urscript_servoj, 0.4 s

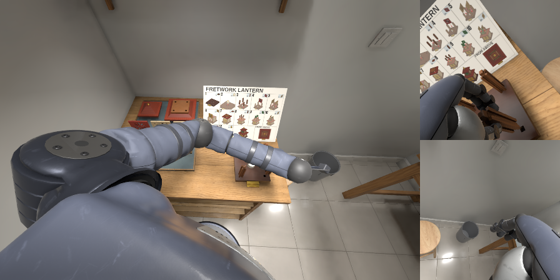R joints -20 132 28 111 101 -50 46, 530 -291 531, 0 0 -100, 100 0 0, 96, tips 15 -12 123, 21 106 124, 4 106 125, -13 107 122, -28 104 102. L joints 52 6 -85 87 18 -103 111, 496 -16 148, 0 0 -100, -83 -56 0, 14, tips 15 -33 124, 23 -62 125, 6 -62 125, -10 -43 56, -22 -42 51. Torso joints 898. Base. Head 35 56. Camera 109 40 767, 46 32 -83, 58 -82 0
servoj([-0.3450, 2.2999, 0.4848, 1.9340, 1.7624, -0.8718, 0.8111]) # right
rq_move(0) # right
set_thumb([0.015, -0.012, 0.123]) # right
set_index([0.021, 0.106, 0.124]) # right
set_middle([0.004, 0.106, 0.125]) # right
set_ring([-0.013, 0.107, 0.122]) # right
set_little([-0.028, 0.104, 0.102]) # right
servoj([0.9070, 0.1055, -1.4894, 1.5180, 0.3102, -1.7919, 1.9297]) # left
rq_move(217) # left
set_thumb([0.015, -0.033, 0.124]) # left
set_index([0.023, -0.062, 0.125]) # left
set_middle([0.006, -0.062, 0.125]) # left
set_ring([-0.010, -0.043, 0.056]) # left
set_little([-0.022, -0.042, 0.051]) # left
set_torso([0.898])
set_base([0.000, 0.000, 0.0000])
set_head([0.6129, 0.9777])

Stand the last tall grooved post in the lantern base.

servoj([-0.3454, 2.2984, 0.4846, 1.9333, 1.7630, -0.8716, 0.8095]) # right
servoj([0.8812, 0.0936, -1.5024, 1.4683, 0.2834, -1.7443, 1.9370]) # left
rq_move(255) # left
set_thumb([0.017, -0.051, 0.117]) # left
set_index([0.022, -0.053, 0.122]) # left
set_middle([0.005, -0.053, 0.121]) # left
set_little([-0.021, -0.042, 0.051]) # left
set_base([0.000, 0.000, 0.0003])
set_head([0.6103, 0.9773])
